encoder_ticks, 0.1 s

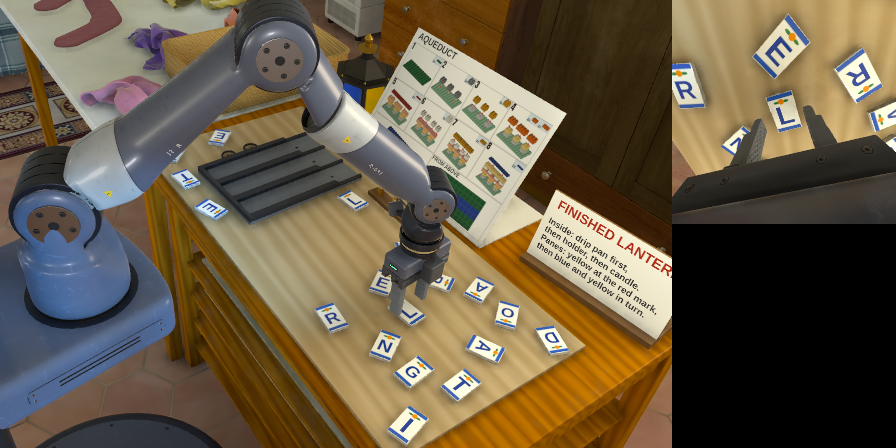R joints 35 57 74 0 49 -122, 488 -297 47, -1 0 -100, 100 -4 -1, 51. Torso joints 539. Base. Camera -203 -763 878, 56 53 -64, 72 -69 6
2444,2701,2892,2046,2605,655,51,539,0,0,2048

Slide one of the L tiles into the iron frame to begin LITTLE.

2444,2709,2888,2047,2600,655,51,539,0,0,2048
